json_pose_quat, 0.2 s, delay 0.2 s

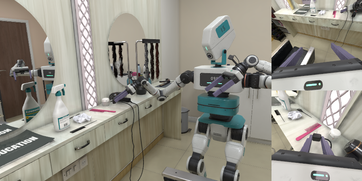R 445 -663 944, 65 -55 -53, -65 -76 1, 39. L 430 66 1077, 45 -65 -61, -82 -57 0, 128. Base. Camera 1548 398 1332, -77 -60 -21, -61 79 -5
{"right": {"position": [0.445, -0.663, 0.944], "rotation": [0.170, 0.821, -0.300, 0.456], "gripper": 0.039}, "left": {"position": [0.430, 0.066, 1.077], "rotation": [0.203, 0.796, -0.415, 0.390], "gripper": 0.128}, "base": [0.000, 0.000, 0.000]}

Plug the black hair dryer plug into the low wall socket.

{"right": {"rotation": [0.171, 0.820, -0.300, 0.456], "gripper": 0.029}}
